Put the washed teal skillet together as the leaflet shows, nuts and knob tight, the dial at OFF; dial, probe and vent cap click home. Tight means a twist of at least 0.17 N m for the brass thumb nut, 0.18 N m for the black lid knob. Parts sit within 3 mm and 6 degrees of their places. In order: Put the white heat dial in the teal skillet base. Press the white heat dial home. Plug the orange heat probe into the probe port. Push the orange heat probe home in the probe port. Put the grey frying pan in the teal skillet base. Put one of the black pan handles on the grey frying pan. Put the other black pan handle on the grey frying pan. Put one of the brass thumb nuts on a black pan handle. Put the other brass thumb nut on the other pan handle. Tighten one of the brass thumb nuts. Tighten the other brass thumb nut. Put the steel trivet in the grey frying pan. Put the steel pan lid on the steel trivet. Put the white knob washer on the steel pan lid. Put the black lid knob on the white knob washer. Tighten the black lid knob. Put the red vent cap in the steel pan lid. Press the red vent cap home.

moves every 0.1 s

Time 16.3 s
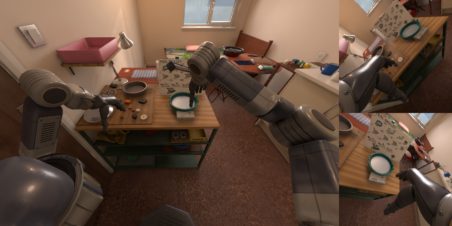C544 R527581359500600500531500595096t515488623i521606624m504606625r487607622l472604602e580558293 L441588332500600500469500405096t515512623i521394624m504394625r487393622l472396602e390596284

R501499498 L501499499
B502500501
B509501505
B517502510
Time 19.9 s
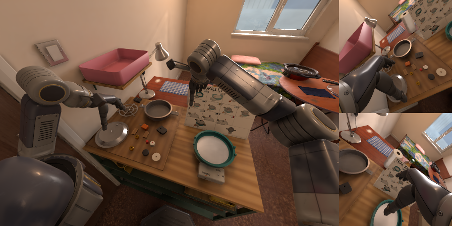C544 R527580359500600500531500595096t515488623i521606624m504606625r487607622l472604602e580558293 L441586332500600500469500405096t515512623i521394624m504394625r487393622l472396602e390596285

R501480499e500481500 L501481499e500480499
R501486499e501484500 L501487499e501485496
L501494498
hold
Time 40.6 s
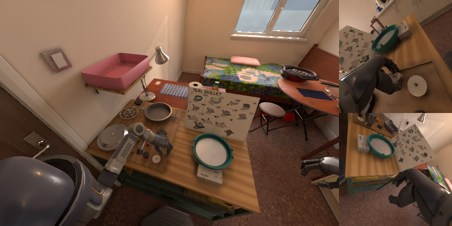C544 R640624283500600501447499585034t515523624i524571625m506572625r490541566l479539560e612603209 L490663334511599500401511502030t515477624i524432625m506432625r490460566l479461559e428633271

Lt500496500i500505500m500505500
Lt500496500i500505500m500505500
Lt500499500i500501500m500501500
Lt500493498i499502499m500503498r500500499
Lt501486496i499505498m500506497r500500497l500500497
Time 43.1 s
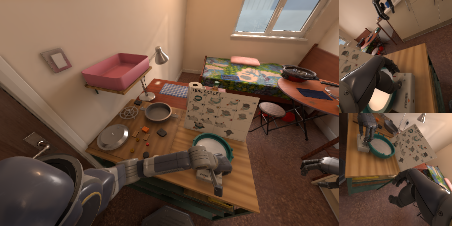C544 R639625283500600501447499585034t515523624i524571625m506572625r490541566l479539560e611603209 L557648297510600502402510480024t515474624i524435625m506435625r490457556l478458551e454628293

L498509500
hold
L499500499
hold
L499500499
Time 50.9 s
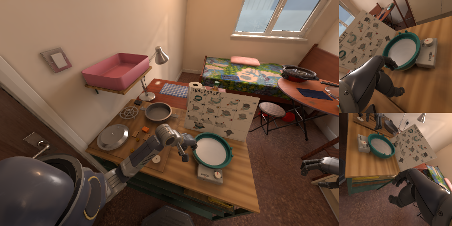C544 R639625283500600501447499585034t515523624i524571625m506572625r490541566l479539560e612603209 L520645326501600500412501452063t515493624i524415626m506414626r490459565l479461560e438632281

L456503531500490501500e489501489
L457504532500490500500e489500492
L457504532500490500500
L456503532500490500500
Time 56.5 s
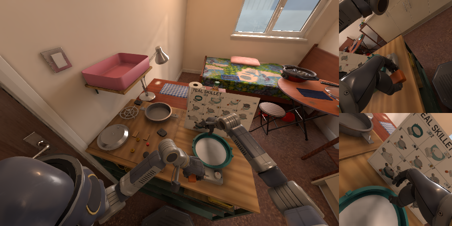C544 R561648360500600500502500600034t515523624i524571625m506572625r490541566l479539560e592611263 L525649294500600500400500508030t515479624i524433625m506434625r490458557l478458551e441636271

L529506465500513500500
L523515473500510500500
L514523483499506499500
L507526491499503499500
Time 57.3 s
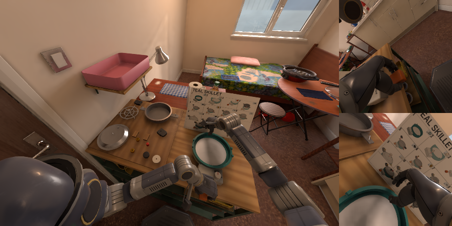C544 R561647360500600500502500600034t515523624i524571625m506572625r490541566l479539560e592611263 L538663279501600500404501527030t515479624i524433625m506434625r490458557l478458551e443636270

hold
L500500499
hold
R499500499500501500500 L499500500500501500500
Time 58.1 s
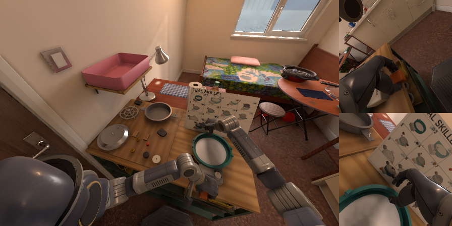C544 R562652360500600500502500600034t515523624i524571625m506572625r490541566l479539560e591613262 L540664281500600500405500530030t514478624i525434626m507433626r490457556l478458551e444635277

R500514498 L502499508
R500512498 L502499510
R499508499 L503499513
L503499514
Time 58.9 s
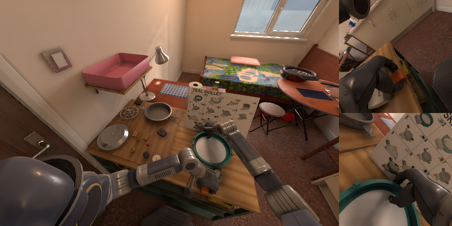C544 R562657360500600500502500600034t515523624i524571625m506572625r490541566l479539560e590615262 L542664286499600499405500531030t519478624i525433626m507434626r490457556l478458551e445633283

hold
hold
hold
Rm500499500
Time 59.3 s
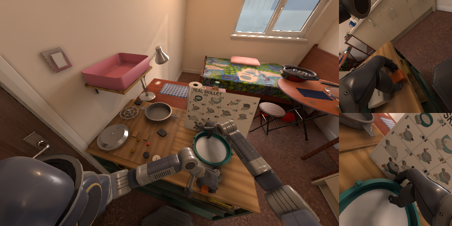C544 R562657360500600500502500600034t515523624i524571625m506572626r490541566l479539560e590615261 L541664286500600499405500531030t517478624i525433626m507433626r490457556l478458551e445633283

hold
hold
Rm500498499
R500499500
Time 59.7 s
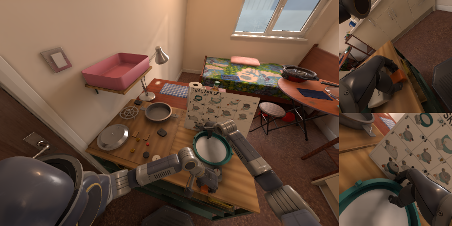C544 R562657360500600500502500600035t515523624i524572625m506573626r490541566l479539560e590615261 L541664286500600499405500531030t517478624i525433626m507433626r490457556l478458551e445633283

R502499503500501500500i500499500m500497499 L498499498501501500500
R503499507 L496499496501503499500
R504498509500502500500 L494500496501505499500
R504498508m500501500 L493499498501505500500
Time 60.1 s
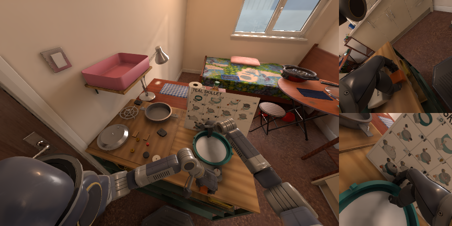C544 R563657363500600500504500600033t515523624i524571625m506570625r490541566l479539560e590613263 L540664285500600501406500534030t513478624i525433626m507432626r490457556l478458551e444633281

R502499504 L495499499501503500500t502475493m499514495
hold
R499499499
Lt504475493
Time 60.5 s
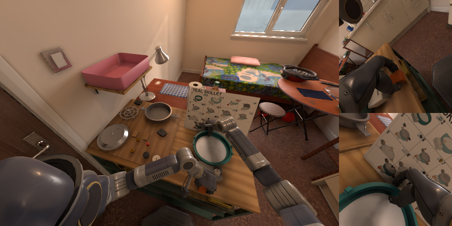C544 R564657364500600500505500600034t515522624i524571625m506571625r490541566l479539560e590613264 L539663285501600501407500537030t513478624i525433626m507432626r490457556l478458551e444633281

hold
L500500500500496500500
L501500499501492500500
L501499498501491499500e498503489
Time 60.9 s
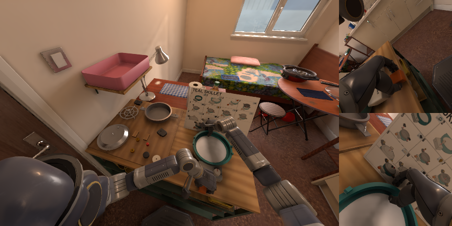C544 R564657364500600500505500600034t515522624i524571625m506571625r490541566l479539560e590613264 L539664285500600502405500531030t514478624i525433626m507433626r490457556l478458551e444634279

L501499498502492499500
L500499500501495500500
L500499501
L500499502
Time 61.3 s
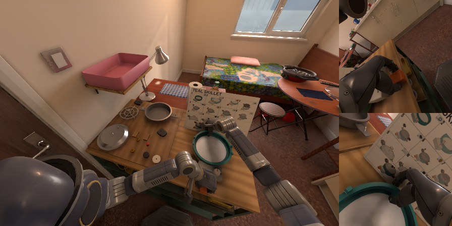C544 R564657364500600500505500600034t515522624i524571625m506571625r490541566l479539560e590613264 L540663286501600503403500524030t514478624i525433626m507433626r490457556l478458551e443635277

L500500502
L500500502t504474493
L500499502
L501499503
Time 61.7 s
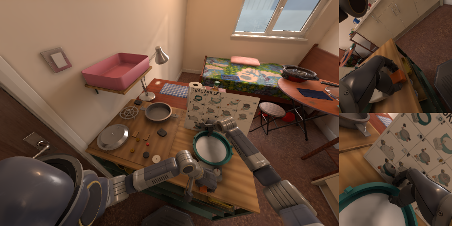C544 R564657364500600500505500600034t515522624i524571625m506571625r490541566l479539560e589613264 L540664287501600503403500524030t515478624i525433626m507433626r490457556l478458551e443634278

L501500504
L500500505
L500499505
L500499505t505475493m498515494
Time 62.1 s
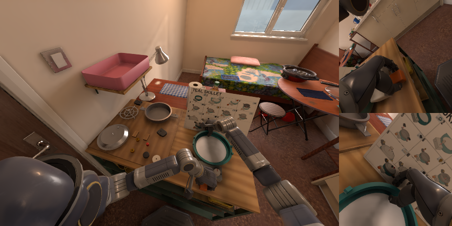C544 R564657364500600500505500600034t515522624i524571625m506571625r490541566l479539560e589613264 L541664289501600503403500524030t515478624i525433626m507432626r490457556l478458551e444633280

L500500504
L500500505
L500500506
L500499505
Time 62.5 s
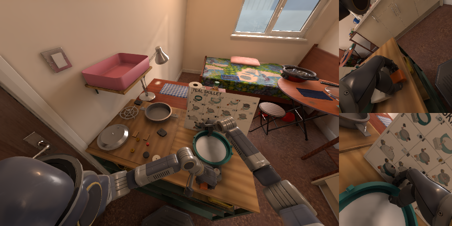C544 R564657364500600500505500600034t515522624i524571625m506571625r490541566l479539560e589613265 L541664290500600502403500525030t517478624i525433626m506433626r490457556l478458551e444633282

L499499499
Lm499513495
hold
hold
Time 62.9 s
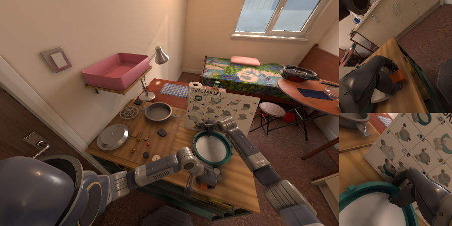C544 R564657364500600500505500600034t515522624i524571625m506571625r490541566l479539560e589613264 L541664290501600503403500524030t516478624i525433626m506433626r490457556l478458551e444633281

hold
hold
R500500500500501500500 L497499500501503500500
R501500501 L496499501501506499500
R501499501501501500500 L498499502500505499500
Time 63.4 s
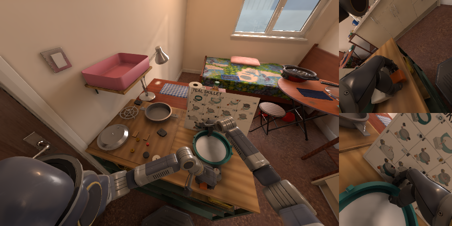C544 R564657365500600500506500600034t515522624i524571625m506571625r490541566l479539560e589612265 L541663290501600503404500529030t517478624i525433626m505433626r490457556l478458551e444633282

L500500503
R500500500 L501500504t501474492i497514495
L501499504
L501499504
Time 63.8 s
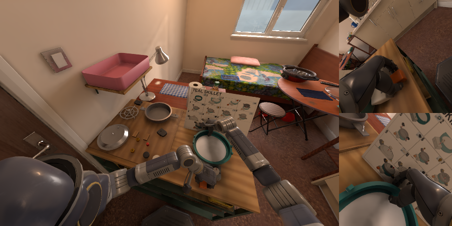C544 R564657365500600500506500600034t515522624i524571625m506571625r490541566l479539560e589613265 L541664291501600503405501531030t518479624i524433626m505434626r490457556l478458551e444632284

L501499504501499500500
L500499504
Lt499474493
hold
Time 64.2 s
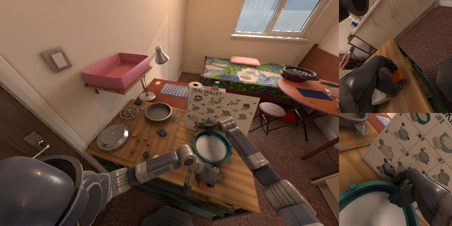C544 R564657365500600500506500600034t515522624i524571625m506571625r490541566l479539560e589613265 L541664292501600503405500530030t518479624i524433625m505434626r490457556l478458551e444632284

hold
hold
hold
hold
hold
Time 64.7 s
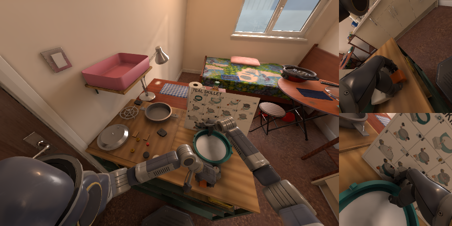C544 R564657365500600500506500600034t515522624i524571625m506571625r490541566l479539560e589613265 L541663292501600503405500530030t516479624i523433625m505434626r490457556l478458551e444632284

R501499501500501499500t500505500i500495500m500496500 L499500500500502500500t499474492i499513496m501512495
R502499503499502499500 L498500500500504500500
R501499503t500505500i500495500m500496500 L498500500500505500500
Rt500505500i500495500m500496500 L498499500501505500500
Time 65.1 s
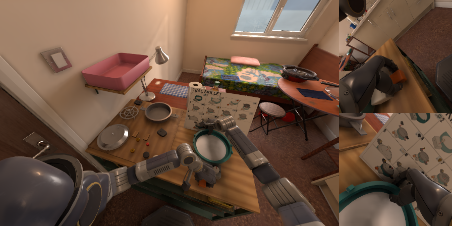C544 R565657366500600499508501600025t515527624i524566625m506568625r490541566l479539560e589612266 L541664292501600503406500535030t516479624i524433625m507434626r490457556l478458551e444632285

Rt500504500i500495500m500496500
Rt500504500i500495500m500496500
Rt500504500i500495500m500496500
Rt500504500i500495500m500496500
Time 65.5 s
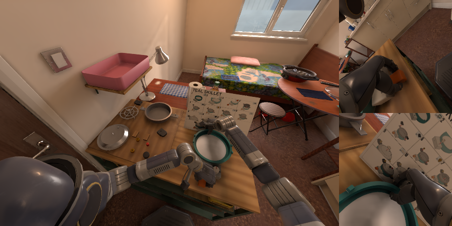C544 R565657366501600499508501600014t515532624i524560626m506563625r490541566l479539560e589612266 L540664292501600504407500537030t516479624i524434625m507434626r490457556l478458551e444631286

Rt500505500i500495500m500496500
Rt500505500i500499500m500496500
Rt500505500m500496500
Rt500505500m500498500
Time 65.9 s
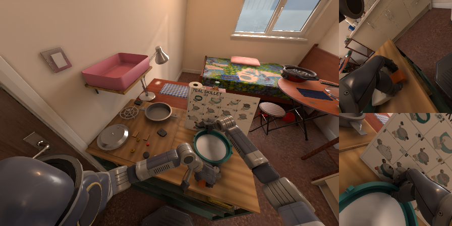C544 R565657366501600500508500600007t515537625i524559626m506559625r490541566l479539560e589612266 L540664292501600504407500537030t516479624i524434625m507434626r490457556l478458551e444631286

Rt500504499i499495499m500498499
Rt501513495i498490497m499493497r500500498l500500498
Rt502521490i497486495m499489494r500500497l500500497
Rt503524489i497485494m499488494
R500499497t503524489m499488494r500500497l501500497
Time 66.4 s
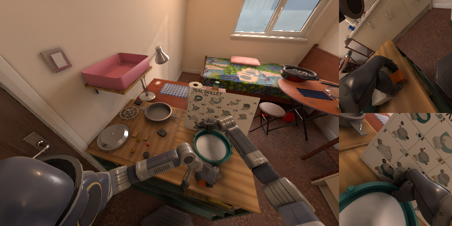C544 R565657366500600499508500600003t515539624i523557626m506558625r490541563l479539557e589612266 L540664292501600504407500537030t516479624i524434625m507434626r490457556l478458551e444631286

R499499496r500500497
R498499494t503523490i497485494l501500498
R497499492r500500497l500500498
R497499491
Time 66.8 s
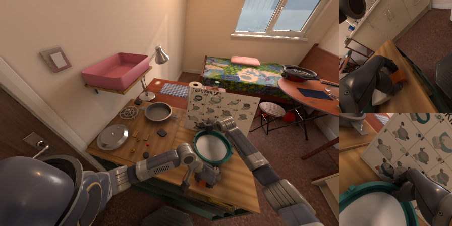C544 R564657365501600500508500600003t514541623i523559626m505559625r491540560l479539554e589613264 L540664291501600504407500537030t516479624i525433625m507434626r490457556l478458551e444631285

R497499491i498483493m501486493r499500497l500500498
R497499492
Rt503520491i497482493m500485493r500501498l500501498
hold
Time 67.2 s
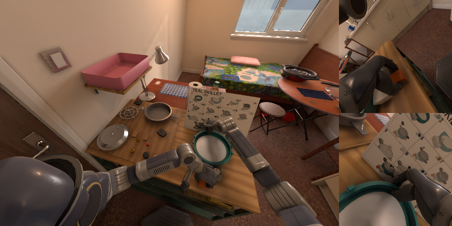C544 R564657363501600500508500600003t516541624i526559626m507559625r490541558l479540552e589613263 L540664291501600504407500537030t516479624i525433625m507434626r490457556l478458551e444631285

hold
Rr499501499l500501499
Rt504530484i494477490m498480490 L499500501t499487497i499506498m499506498
Rt505534480i494476488m498479488r499501499 Lt499500500i500501500m500501500
Ri493476488m498479488r500502499l500501500 Lt500502500i500499500m500499500
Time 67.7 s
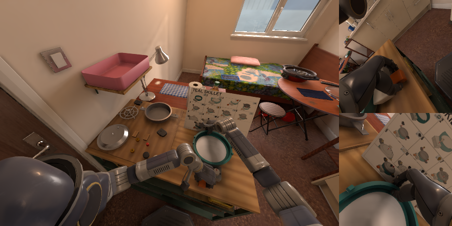C544 R564657363501600500508500600002t515541623i525558626m506559625r490542556l478541551e589613263 L540664292501600504407500537033t517480624i525432625m507433626r490457556l478458551e444631285

Rt505535480 L499499501500500500500t500503500i500498500m500497500
R498499497 Lt500503500i500496500m500496500
Lt499505500i500492500m500491500r500501502l500501501
L498500495t499502500i499493500m500493499r500503503l501502505
